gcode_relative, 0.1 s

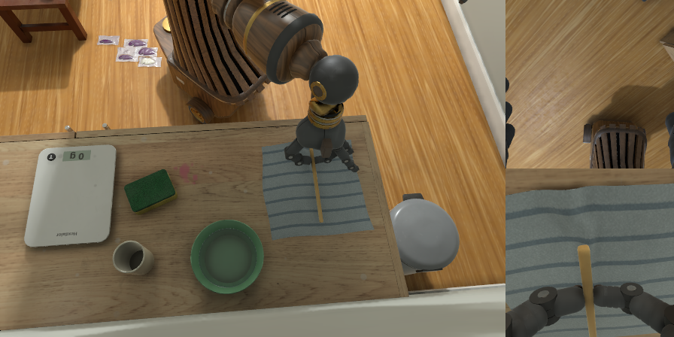R 673 -408 45, 14 -12 -98, 70 72 1, 3, tips 0 -12 129, 23 88 141, 0 9 130, -23 88 141. L 699 237 113, 0 0 -100, 0 -100 0, 126, tips 0 76 145, 23 -74 147, 0 -74 147, -23 -74 147. Camera 752 -717 713, -23 30 -93, 76 65 2

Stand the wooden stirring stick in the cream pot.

T1 G91 G1 X-2.2 Y-13.2 Z3.4 A-2.7 B-0.9 C3.0 S0.0
